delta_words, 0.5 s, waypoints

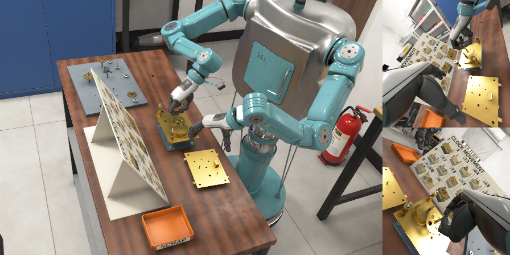R 63 928 1061, -10 99 -4, -79 -10 -61, 0, tips 17 35 106, 19 55 108, 6 45 63. L 167 860 865, 0 100 0, 92 0 -39, 96, tips 15 12 123, 21 -106 124, 4 -106 125. Base. Camera 1892, 8 68 73, 99 -12 0

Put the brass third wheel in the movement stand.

R open 8t500496501i499508500m500499510 L right 0 B500500500
